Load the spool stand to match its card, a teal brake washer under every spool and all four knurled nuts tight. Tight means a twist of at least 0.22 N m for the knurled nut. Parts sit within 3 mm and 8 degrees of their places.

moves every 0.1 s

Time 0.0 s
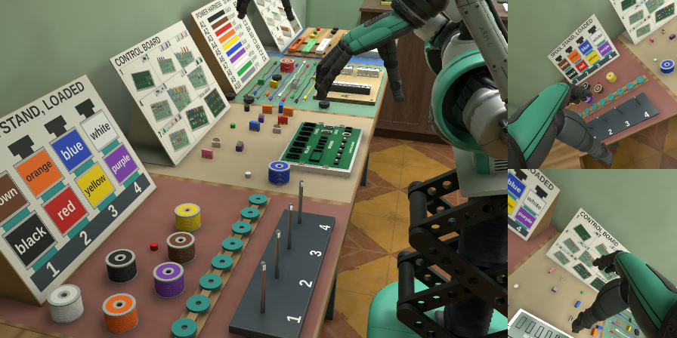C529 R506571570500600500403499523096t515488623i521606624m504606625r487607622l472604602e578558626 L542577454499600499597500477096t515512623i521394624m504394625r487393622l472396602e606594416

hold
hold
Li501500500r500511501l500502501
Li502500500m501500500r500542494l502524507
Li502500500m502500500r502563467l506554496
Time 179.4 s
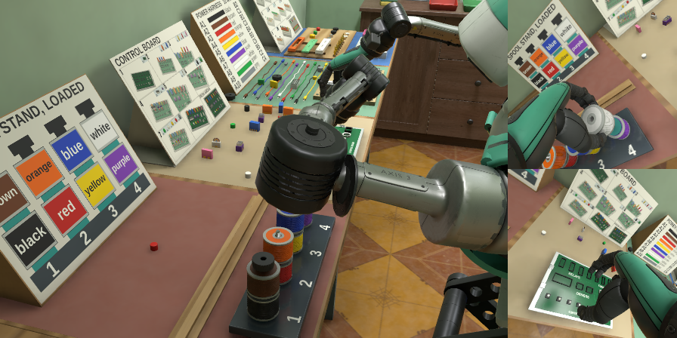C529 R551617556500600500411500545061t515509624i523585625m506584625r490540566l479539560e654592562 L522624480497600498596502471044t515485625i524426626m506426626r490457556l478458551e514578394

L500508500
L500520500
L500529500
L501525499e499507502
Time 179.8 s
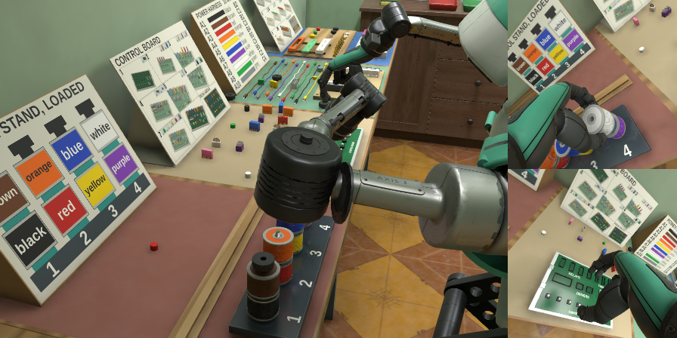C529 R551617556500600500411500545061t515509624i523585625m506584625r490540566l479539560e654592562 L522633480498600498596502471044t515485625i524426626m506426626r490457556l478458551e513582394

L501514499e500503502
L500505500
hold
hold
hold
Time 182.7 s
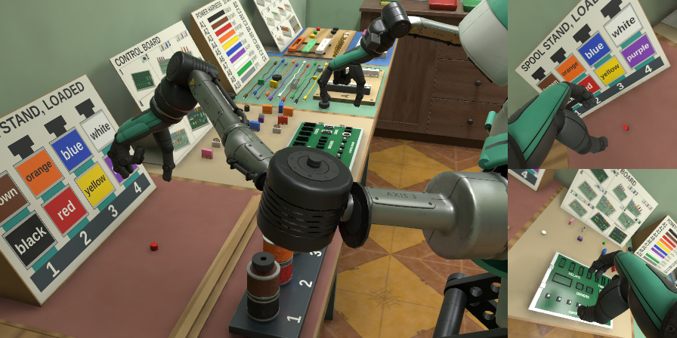C529 R551617556500600500411500545061t515509624i523585625m506584625r490540566l479539560e654592562 L451616462499600498597501474061t515492625i524415626m506415626r490460566l479461560e514582381

hold
hold
B500499500
B502495500
B503489500
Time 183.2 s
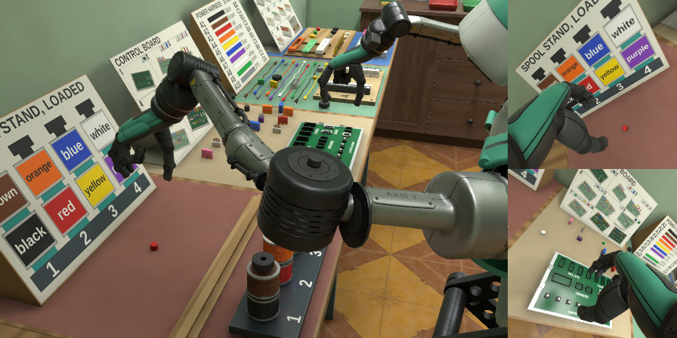C529 R552617557500600501411500545061t515509624i523585625m506584625r490540566l479539560e655592563 L452616463499600498597501474061t515492625i524415626m506415626r490460566l479461560e514582382

B505484499
B507478499
B508473499
B509467500
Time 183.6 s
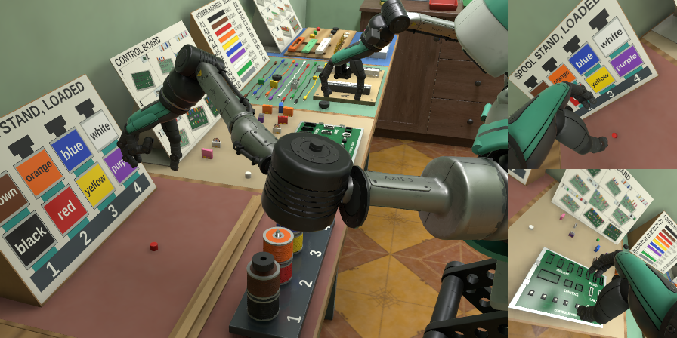C529 R554617568500600500411500545061t515509624i523585625m506584625r490540566l479539560e657592572 L454616474499600498596501474061t515492625i524415626m506415626r490460566l479461560e515582391

B511462499
B513458499
B514454499
B516449499
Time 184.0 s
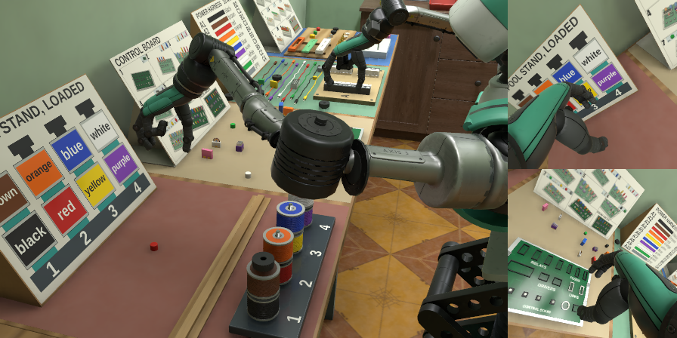C529 R558617587500600500411500545061t515509624i523585625m506584625r490540566l479539560e660592590 L457616494499600498596501473061t515492625i524415626m506415626r490460566l479461560e519582410

B517444499
B518441498
B518438498
B519436498
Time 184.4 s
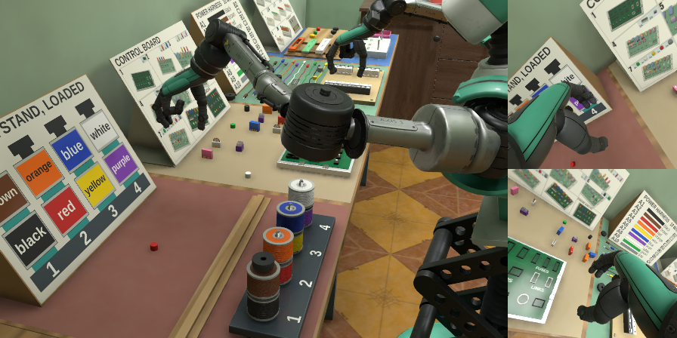C529 R563617614500600500411500546061t515509624i523585625m506584625r490540566l479539560e666592616 L462616522499600498596501473061t515492625i524415626m506415626r490460566l479461560e523582436

B520433499
B521431498
B521430498
B521429498
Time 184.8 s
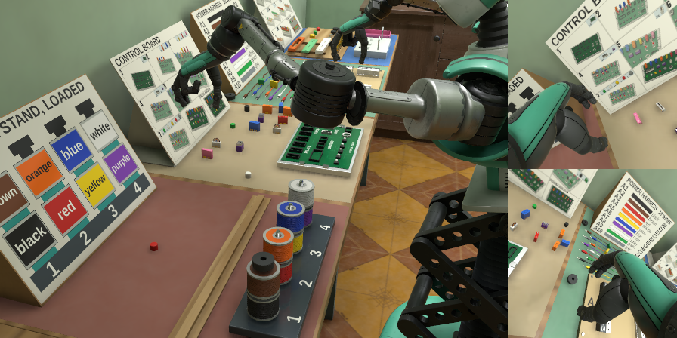C529 R570618646500600500411500546061t515509624i523585625m506584625r490540566l479539560e672592646 L468616553499600498596501472061t515492625i524415626m506415626r490460566l479461560e529582467

B521428499
B522429499
B522429498
B521430498
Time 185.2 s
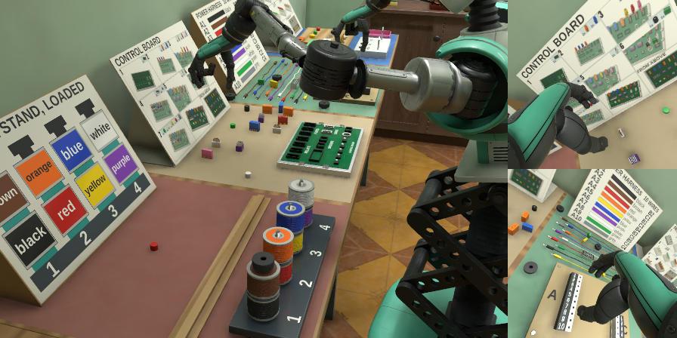C529 R576617677500600500412500547061t515509624i523585625m506584625r490540566l479539560e679592677 L474616586499600498596501472061t515492625i524415626m506415626r490460566l479461560e534582499

B520431498
B520433498
B520435499
B519437499
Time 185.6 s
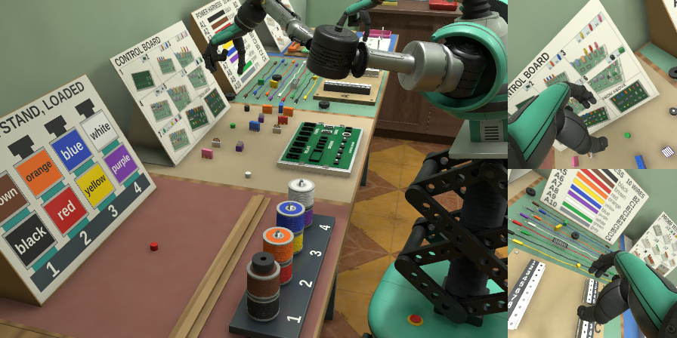C529 R583617707500600500412500547061t515509624i523585625m506584625r490540566l479539560e685592707 L481616616499600498596501472061t515492625i524415626m506415626r490460566l479461560e540582529

B518440498
B517444498
B515448499
B514452499
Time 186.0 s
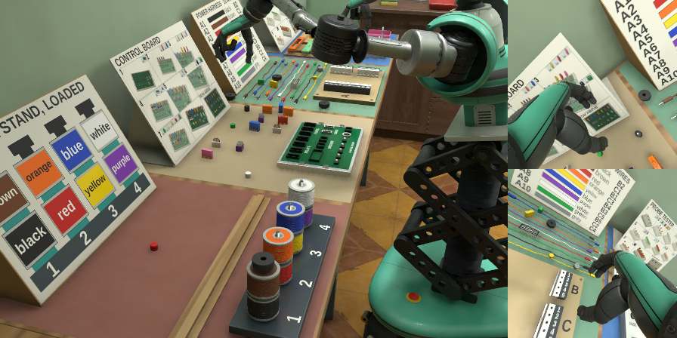C529 R588618732500600500412500548061t515509624i523585625m506584625r490540566l479539560e691592732 L486616641499600498596501471061t515492625i524415626m506415626r490460566l479461560e545582555

B513456499
B512461499
B510466499
B509471499
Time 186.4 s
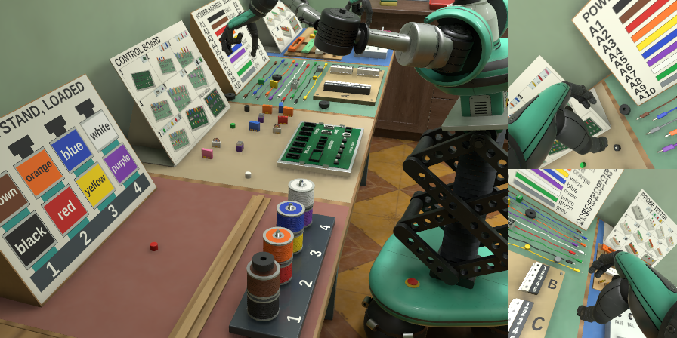C529 R592618749500600500412500548061t515509624i523585625m506584625r490540566l479539560e695592749 L489616658499600498596501471061t515492625i524415626m506415626r490460566l479461560e549582573

B507477500
B505483500
B504488499
B502493499
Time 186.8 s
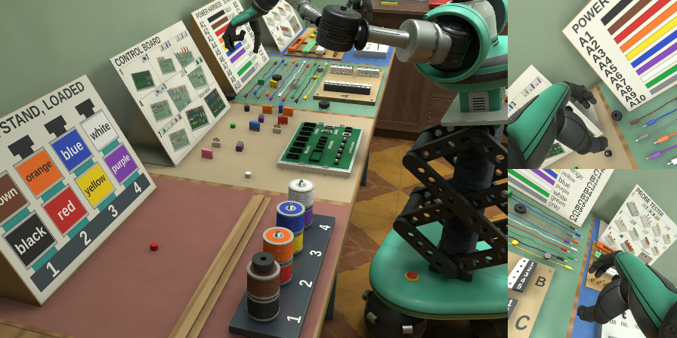C529 R594617756500600500412500548061t515509624i523585625m506584625r490540566l479539560e697592757 L491616665498600498596501471061t515492625i524415626m506415626r490460566l479461560e550582581

hold
hold
hold
hold
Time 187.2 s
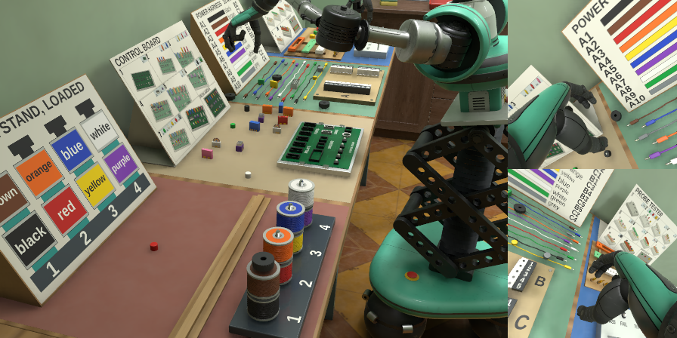C529 R594617755500600500412500548061t515509624i523585625m506584625r490540566l479539560e697592758 L491616665499600498596501471061t515492625i524415626m506415626r490460566l479461560e550582582

hold
L494506502t500498500i499502500m500503500
L486514503t500497500i499501500m500502499
L480521504t500492500i499504500m500504499r500500499l500499498
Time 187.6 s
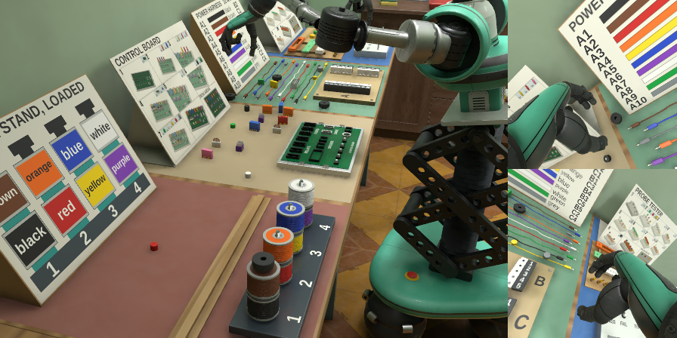C529 R594617756500600500412500548061t515509624i523585625m506584625r490540566l479539560e697592758 L487620666499600498596501471058t515489625i523416626m506417625r490460566l479461560e550583584

L478526505t500499500i500501500m500501500r500500501l500499500
L481532505t500496500i500503500m500503500r500500499l501500500
L486536504t500502500i501500500m500499500r500500501
L493535501m500499500
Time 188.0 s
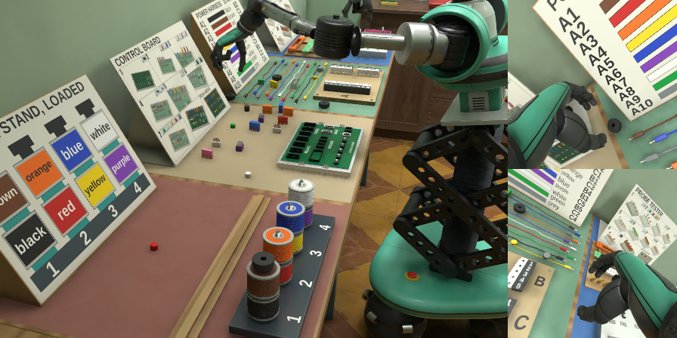C529 R594617756500600500412500548061t515509624i523585625m506584625r490540566l479539560e697592758 L480634668499600498596500470053t515487625i524419626m506419625r490460566l479461559e549589589

L498530500m500499500e499509500
L500518499
L501505500500500501500
L501499500
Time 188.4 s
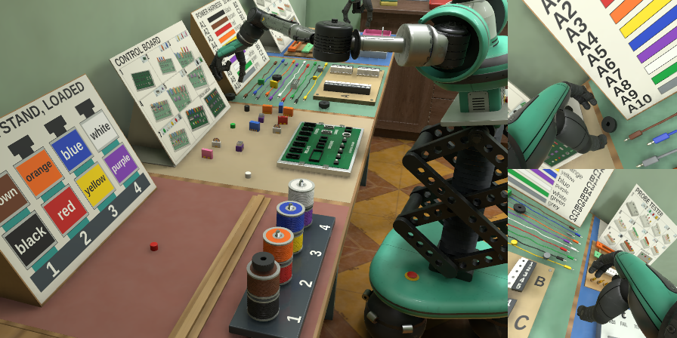C529 R594617756500600500412500548061t515509624i523585625m506584625r490540566l479539560e697592758 L479641668498600498596501470055t515488625i524418626m506418625r490460566l479461559e549592589

hold
R498500499t500503500i500497500m500498500 L500501500t500497500i500503500m500503500
R488503494t501505500i500498500 L499510500t500495500i500505500m500505500
R477507487500499500500t500502500 L499521499i500505500m500505500
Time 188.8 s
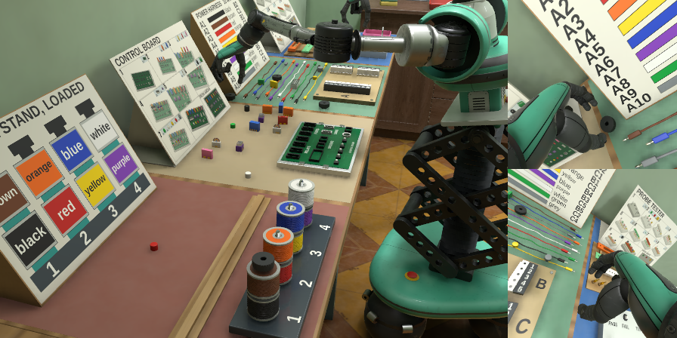C529 R591618754500600500412500548056t515512624i523583625m506583625r490540566l479539560e695592758 L479643668498600498596501471048t515485625i524422626m506422625r490460566l479461559e549592589

R465511481500498500500t500504500i500498500m500498500 L499528499500499500500t500495500i500505500m500505500
R457513477500498500500t500499500i500499500m500499500 L500529500t500496500i500506500m500505500
R453515474501498500500t500499500 L500523500t500496500i500506500m500505500
R453515474501498501500e450499500 L501515500t500496500i500506500m500505500
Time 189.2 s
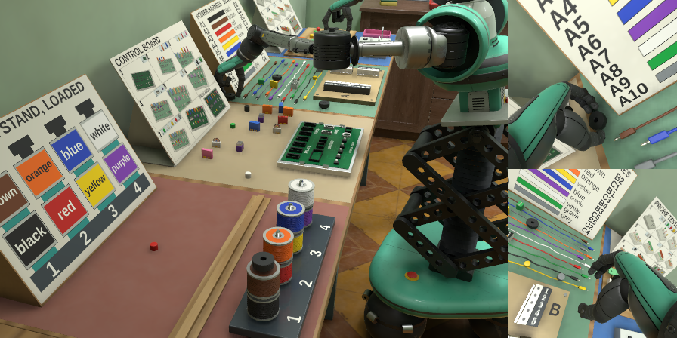C529 R572624744501600501411500545054t515512624i523582625m506582625r490540566l479539560e676592761 L479654668498600498596501471036t515480625i524429626m506428625r490460566l479461559e549597589

R453514474500497501500 L501507499t500496500i500506500m500505500
R453513474 Lt500495500i500506500m500505500
R453515474500498501500 Lt500495500i500506500m500505500
R452515474501498501500 Lt500499500m500505500
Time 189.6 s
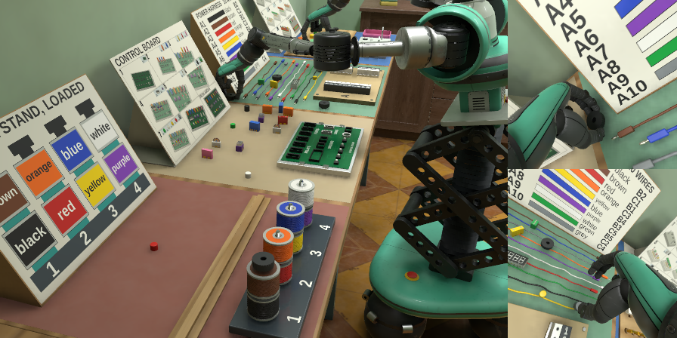C529 R552630733500600500409500542055t515512624i523582625m506582625r490540566l479539560e655593758 L479655668498600498596501471028t515477625i524435626m506433626r490460566l479461559e549598589

R452515474501497501500 Lt500495499i499503499m500501499
R453515474 Lt501489497i499504498m500503498r500500497l500500498
R453514474500498501500 Lt501484496i499505498m500504498l500500497
R453513475500498501500 L500497500i499506498r500500497
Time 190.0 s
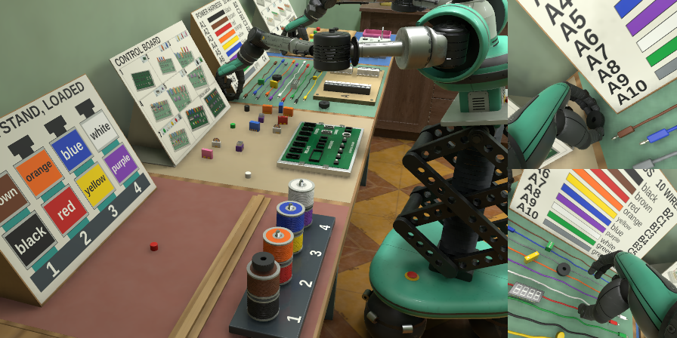C529 R531637722501600500408501539055t515512624i523582625m506582625r490540566l479539560e634595749 L479655668498600498596501471026t515475624i524435625m507433625r490460563l479461557e549598589

R457513477501498502500 L500486500i499508498m500507498r500500497l501500497
R464511481501498502500 L500472500t501487497r500500497e500487498
R479506489 L500458500501500499500r500500497l501499498e500481499
L500450500r500500497l500500498e501480499
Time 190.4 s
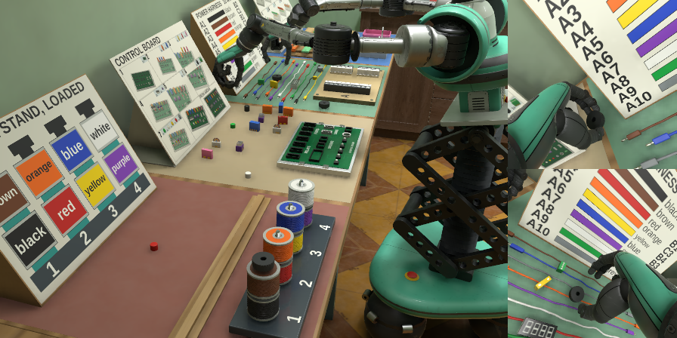C529 R518641715500600501407500536055t515512624i523582625m506582625r490540566l479539560e622597738 L479642668499600499596501471026t515475624i525435625m507433625r490460560l479460554e549593589

R500499501 L501446500501500499500e501480501
L501446501r500499497l500499498e502480503
L500450501e502482506
L500459500500500499500e502484507
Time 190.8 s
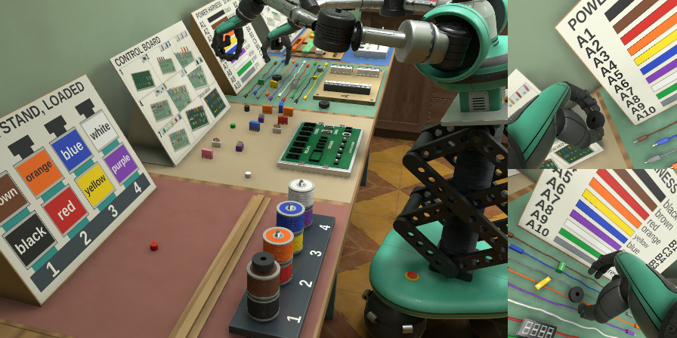C529 R519641715499600501407499537055t515512624i523582625m506582625r490540566l479539560e622597738 L479621668500600500596500471026t515475624i525435625m507433625r491459557l479460552e549585590

L500476499r499499499l500499499
L500491500
hold
Lr500498499
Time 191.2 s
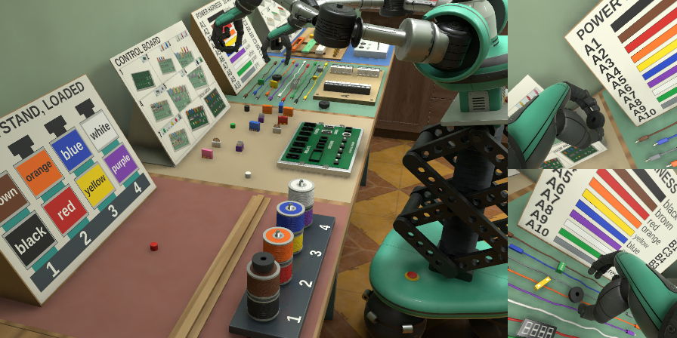C529 R519641716499600501407499537055t515512624i523582625m506582625r490540566l479539560e622597738 L479617668500600500596500471026t515475624i525435625m507433625r490458556l478459551e550582591

hold
hold
R501498500
hold
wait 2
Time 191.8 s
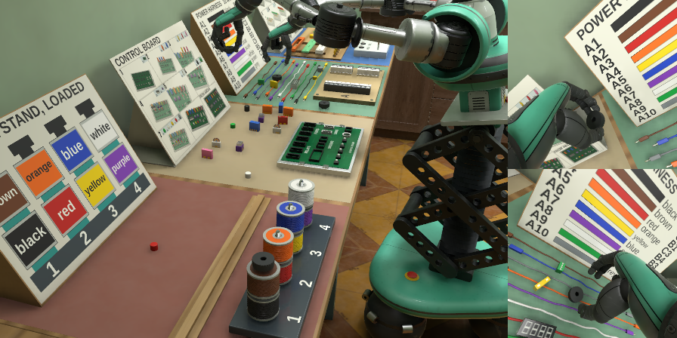C529 R519640716499600501407499537055t515512624i523582625m506582625r490540566l479539560e622597738 L479617668500600500596500471026t515475624i525435625m507433625r490457556l478459551e550582591

R501510501t500505500i500495500m500495500
R501522503
R501529502t500505500i500495500m500495500
R501529501t500504500i500495500m500495500
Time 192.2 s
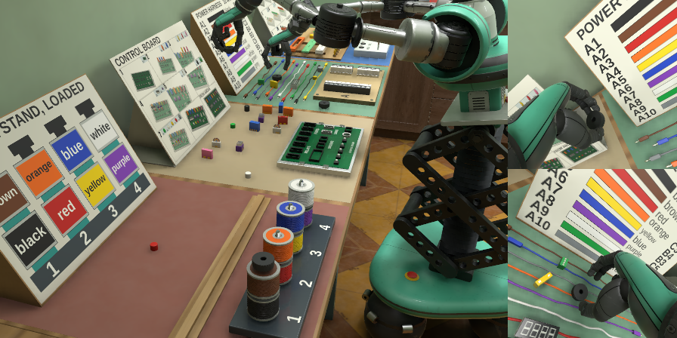C529 R519648716499600501407499537045t515516624i523577625m506577625r490540566l479539560e622600738 L479617668500600500596500471026t515475624i525435625m507433625r490457556l478459551e550582591

R501523500t500504500i500495500m500495500
R500515500t500504500i500495500m500495500
R500507499t500504500i500495500m500495500
Rt500504500i500495500m500495500
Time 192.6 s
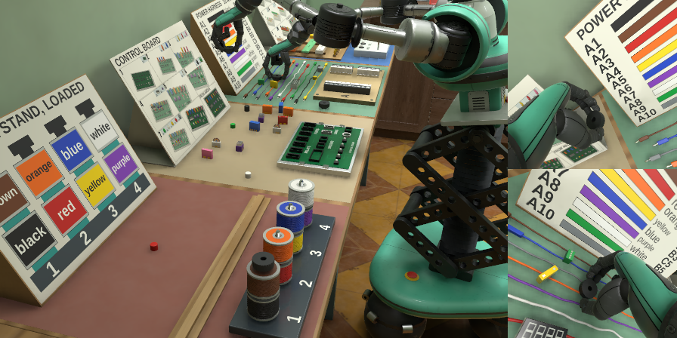C529 R519655716499600501407499537034t515521624i523570625m506570625r490540566l479539560e622603738 L479617668500600500596500471026t515475624i525435625m507433625r490457556l478459551e550582591

Rt500504500i500495500m500495500
Rt500504500i500495500m500495500 L502499499
Rt500499500i500495500m501500500 L514499499
Rt500504499i500498499m500499499 L527498499500499501500t502487497i498507498
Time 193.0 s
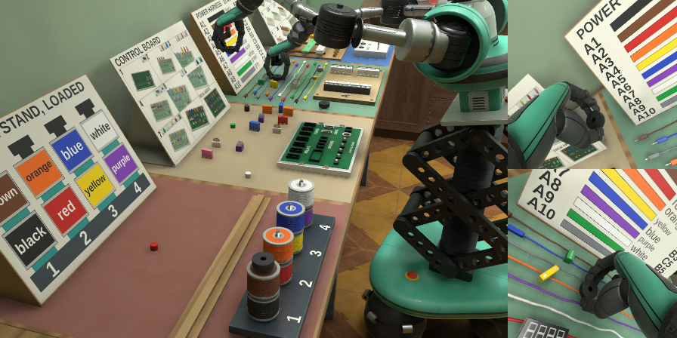C529 R519655716499600501407499537029t515522625i524566626m506567626r490540566l479539560e622603738 L481617668500600500596500471026t515475624i525435625m507433625r490457556l478459551e550582589

Rt501510498i500497499m500497498r500500497l500500498 L540498499500498501500
R501497500t501513497m500495498l501500497 L549498499500498500500
R501488500t501509498m500496499r500500497 L554498499499498500500e504494480
R501476501t501509499i499495499m500495499r500500497l501501497 L555498499499497500500e504492485
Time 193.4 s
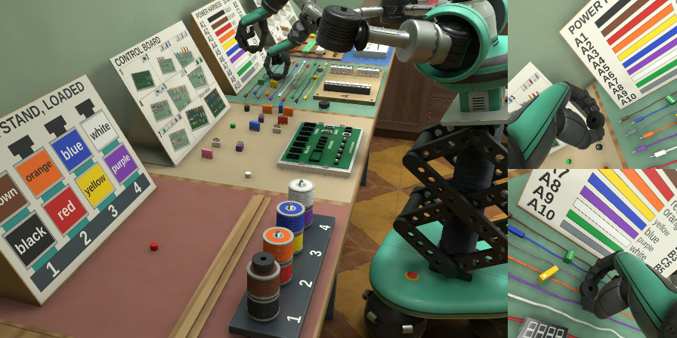C529 R519653716499600501407499537027t515524624i524566626m506567625r490540563l479539557e623602738 L501616668498600500597502474026t516475624i524435625m507434625r490457556l478459551e551581580

R505466506500501500500r500500497 L556498499499497499500
R512462512500502500500t501509498r500500497l500500498 L555499499499498499500
R521466520499503500500t501510498r500500497l500500498 L550498499499498500500
R528472526499503499500t501511497m500495498l500500498 L542499499
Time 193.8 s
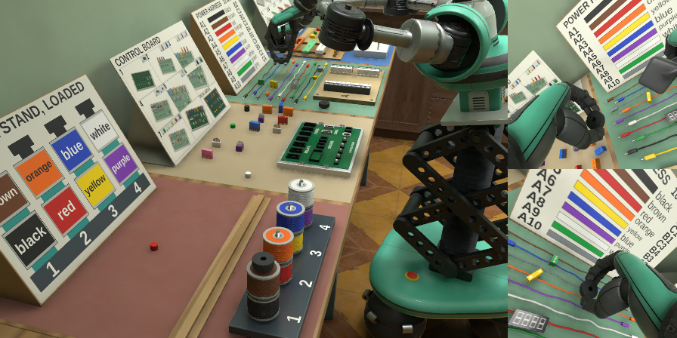C529 R524639721499600501408499539027t515524624i524566626m506566625r490540560l479540554e627596743 L523616667497600499598503478026t516475624i524435625m507434625r490457556l478459551e552580576

R531475529500503499500t501512497i499494498m500494498r500501497l500501498 L526499500499499499500
R532476530500503499500t501513497l500501498
R532476530499503499500
R532476530499503499500r500501499l500501499
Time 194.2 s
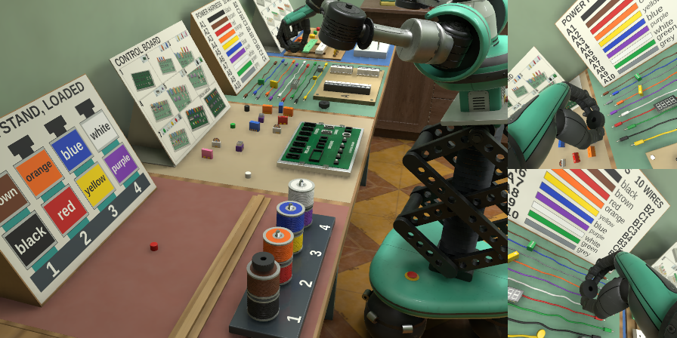C529 R538629734499600500410499543026t515524624i524565625m507566625r490541557l478541552e640592752 L530615667497600499598502479026t516475624i524435625m507434625r490457556l478459551e552579577

R532476530500503499500
R531476529500503500500
R528479526499503499500r499502499
R523482522
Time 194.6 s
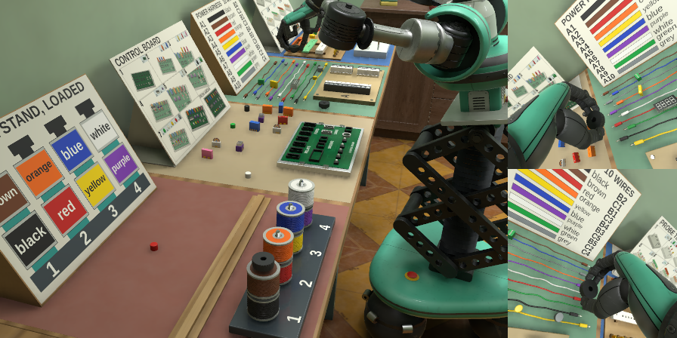C529 R551619746499600500412500547026t515524624i524565625m507566625r490542556l478542551e653590758 L530615667498600499598502479026t516475624i524435625m507434625r490457556l478459551e552579577

R513489513500501499500
R505497504 Lt500487497
hold
hold
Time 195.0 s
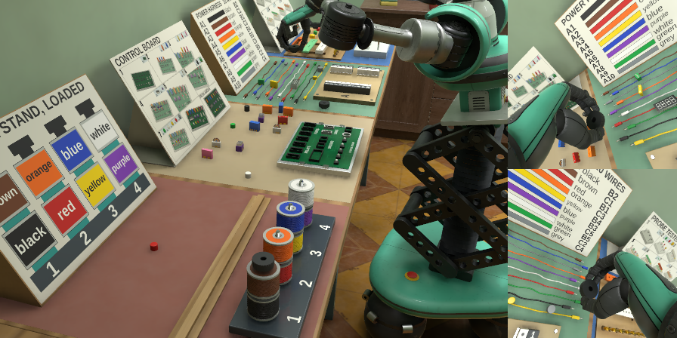C529 R554616749500600500412500548026t515524624i524565625m507566625r490543556l478542551e657589759 L530616667498600499598502479026t516475624i524435625m507434625r490457556l478459551e552579577

hold
hold
L501500500
hold
hold
L501499500
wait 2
B500501500
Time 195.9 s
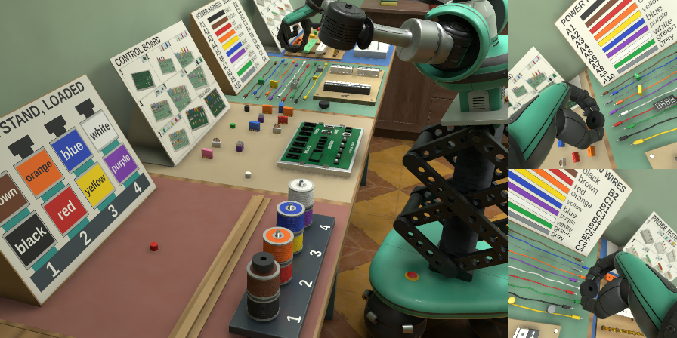C529 R554616749500600500412500548026t515524624i524565625m507566625r490543556l478542551e656589758 L530615667498600499598502479026t516475624i524435625m507434625r490457556l478459551e552579577

B499504502
B498509504
B497515505
B496520507
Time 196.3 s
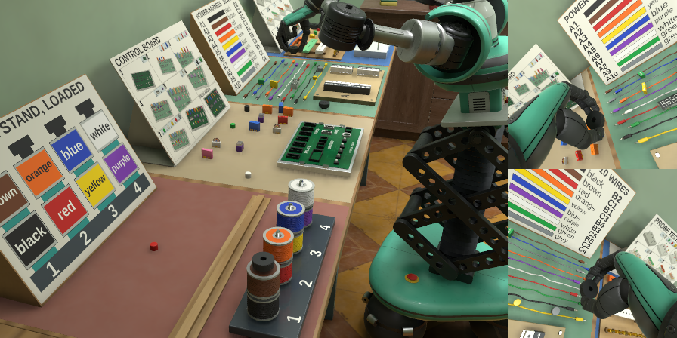C529 R552617745500600500412500547026t515524624i524565625m507566625r490543556l478542551e654589755 L529615662498600498598502480026t516475624i524435625m507434625r490457556l478459551e551579572

L499500498 B495525510
B494529511
B493534512
B491538514
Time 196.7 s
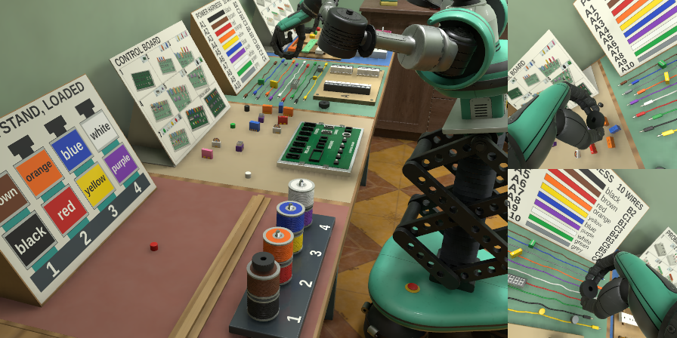C529 R545617729500600500410500545026t515524624i524565625m507566625r490543556l478542551e646589742 L524616646498600498599502483026t516475624i524435625m507434625r490457556l478459551e549579557

B490542516
B490546518
Lt499487497i500506498m499507497 B490549519
B489552520
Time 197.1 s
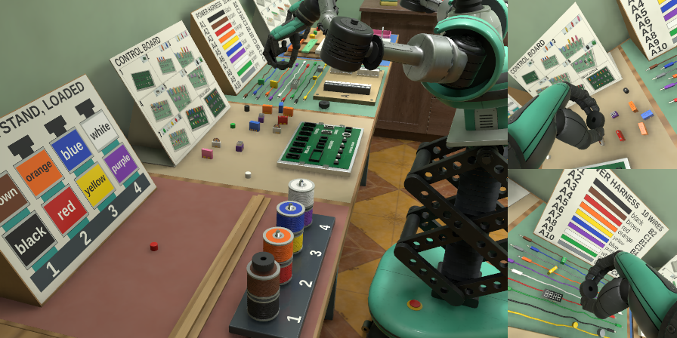C529 R534617703500600500408500540026t515524624i524565625m507566625r490543556l478542551e635589722 L518615619498600498599502488026t515475624i524435625m507434625r490457556l478459551e548579531

B488555521
B487558521
B486560522
B486561523
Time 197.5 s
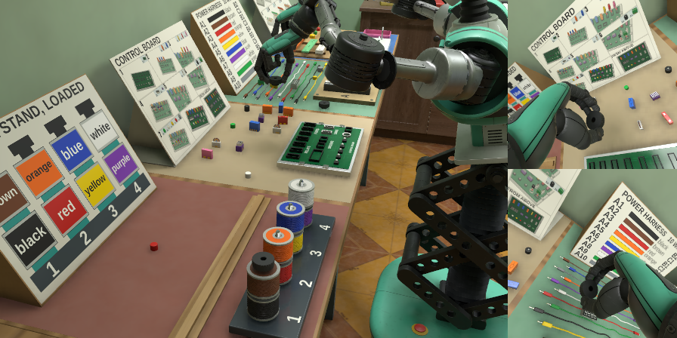C529 R523617670500600500406500534026t515524624i524565625m507566625r490543556l478542551e623589696 L512616585498600498600502494026t514475624i525436625m506433625r490457556l478459551e548579500

B486562524
B486563524
B486564524
B486563524
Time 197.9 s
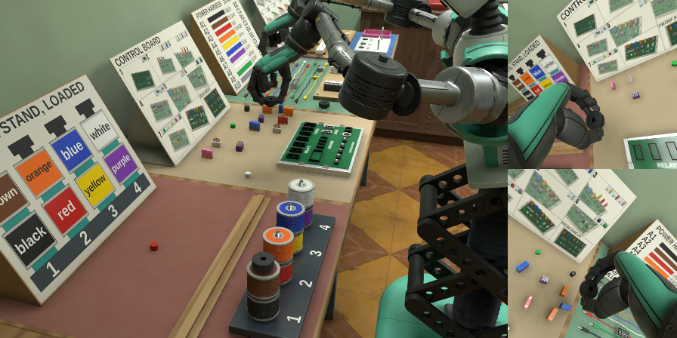C529 R513617633500600500404500527026t515524624i524565625m507566625r490543556l478542551e611589665 L508616548498600498600502502026t514475624i525436625m506433625r490457556l478459551e550579465

Lt502487497i499506499 B486563523
B486562523
B486561523
B486559523
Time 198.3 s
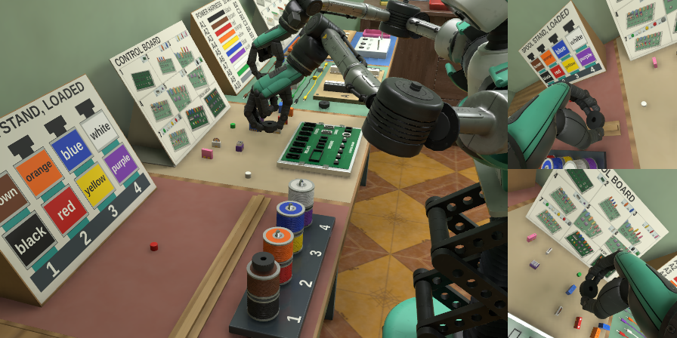C529 R506617596500600500402500520026t515524624i524565625m507566625r490543556l478542551e601589635 L507616510498600498600502509026t515475624i525435626m506434625r490457556l478459551e555579431

Rm499493497 B487557521
B488554520
B489551519
B490548519
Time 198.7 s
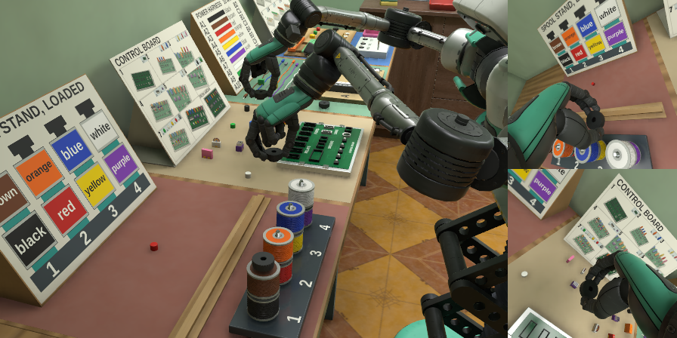C529 R502616563500600500401500514026t515524624i524565625m506566625r490543556l478542551e595589608 L509616477498600498599502515026t515475624i525435626m506434625r490457556l478459551e561579401

B490544517
B491541515
B492537514
B493532512
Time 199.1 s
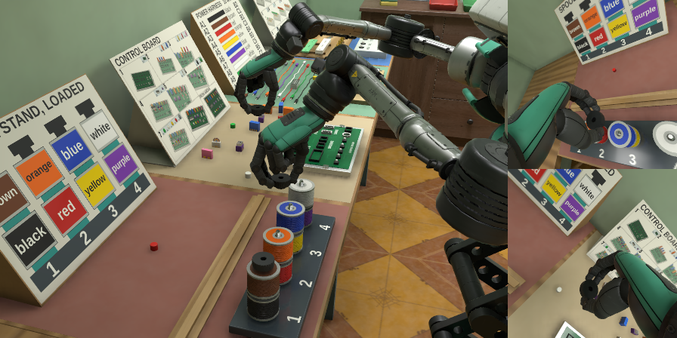C529 R501616537500600500400500509026t515524624i524565625m506566625r490543556l478542551e591589587 L511615452498600498598502519026t515475624i525435626m506434625r490457556l478459551e567579379

B494527511
B495523509
B496518507
B498513505
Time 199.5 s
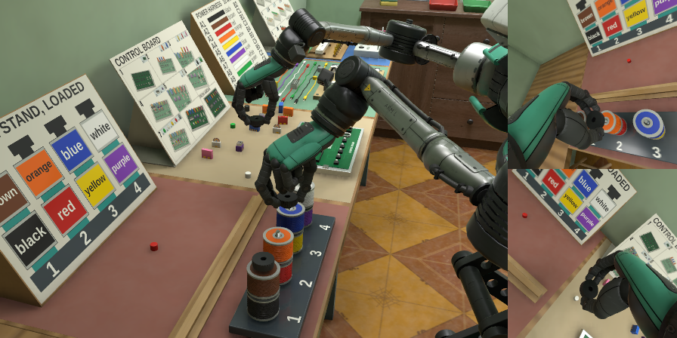C529 R500616523500600500400500507026t515524624i524565625m506566625r490543556l478542551e589589575 L513616438499600498598502522026t515475624i525435626m506434625r490457556l478459551e571579366

B499508503
hold
hold
hold
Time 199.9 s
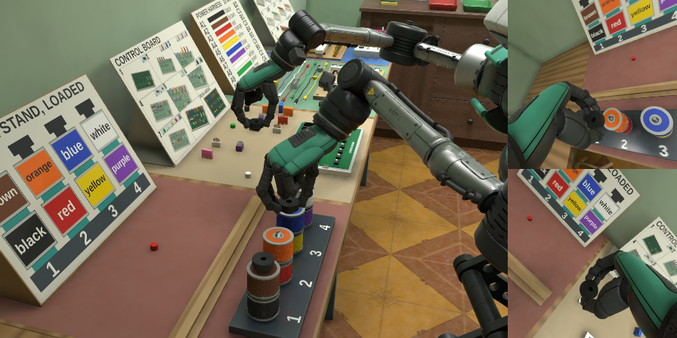C529 R500617520500600500400500506026t515524624i524565625m506566625r490543556l478542551e588589573 L513616436499600498597502523026t515475624i525435626m506434625r490457556l478459551e572579364

hold
R500499499
hold
hold
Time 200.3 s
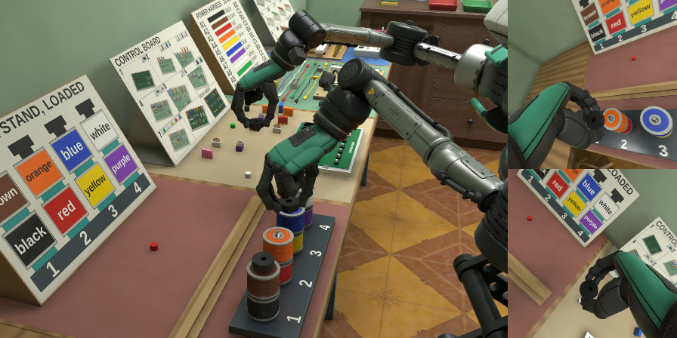C529 R500616520500600500400500506026t515524624i524565625m506566625r490543556l478542551e588589573 L513616436499600498597502523026t515475624i525435626m506434625r490457556l478459551e572579364

L499501501
L493508503
L488516504
L490519503
